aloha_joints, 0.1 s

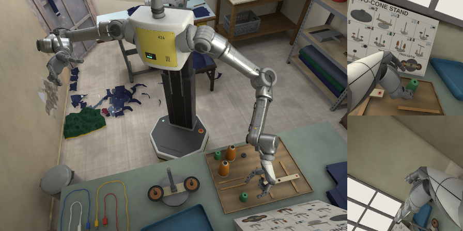R joints 26 79 -3 126 -104 22 -66, 532 -181 607, 23 97 8, 97 -22 -5, 104, tips 9 -10 133, 25 112 135, 7 113 135, -11 113 131. L joints -11 59 -9 87 35 -13 89, 552 640 87, 59 -47 -66, -62 -79 0, 42, tips 12 -11 134, 16 -90 135, 7 -47 81, -11 -43 71. Torso joints 825. Base. Camera 965 495 1104, -54 -29 -79, -37 92 -9
[-0.194, 1.033, -0.162, 1.526, 0.603, -0.223, 1.562, 0.40, 0.012, -0.011, 0.134, 0.016, -0.090, 0.135, 0.007, -0.047, 0.081, -0.011, -0.043, 0.071, 0.457, 1.382, -0.055, 2.194, -1.817, 0.386, -1.156, 1.00, 0.009, -0.010, 0.133, 0.025, 0.112, 0.135, 0.007, 0.113, 0.135, -0.011, 0.113, 0.131, 0.825, 0.000, 0.000, 0.000]

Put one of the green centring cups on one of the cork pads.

[-0.134, 0.967, -0.186, 1.474, 0.576, -0.227, 1.537, 0.32, 0.013, -0.019, 0.134, 0.016, -0.086, 0.135, 0.007, -0.046, 0.080, -0.011, -0.044, 0.070, 0.457, 1.382, -0.056, 2.193, -1.817, 0.386, -1.157, 1.00, 0.009, -0.010, 0.133, 0.025, 0.112, 0.135, 0.007, 0.113, 0.135, -0.011, 0.113, 0.131, 0.825, 0.000, 0.000, 0.000]
